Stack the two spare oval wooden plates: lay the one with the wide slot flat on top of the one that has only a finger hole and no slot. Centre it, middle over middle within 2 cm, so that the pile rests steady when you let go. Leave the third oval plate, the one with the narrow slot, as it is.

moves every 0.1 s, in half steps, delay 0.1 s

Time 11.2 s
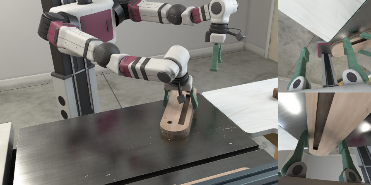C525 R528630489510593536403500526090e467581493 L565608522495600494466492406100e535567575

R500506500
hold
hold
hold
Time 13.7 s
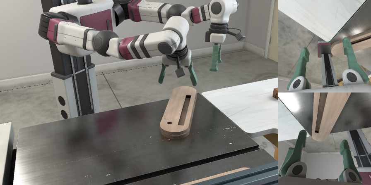C525 R526607489507592537403498524100e468570491 L565608523495600494466492406100e535567575

hold
hold
hold
hold
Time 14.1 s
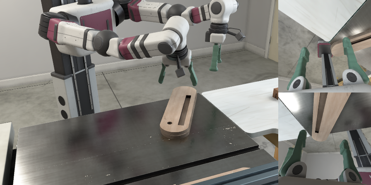C525 R526607489507592537403498524100e468570491 L565608523495600494466492406100e535567575

done
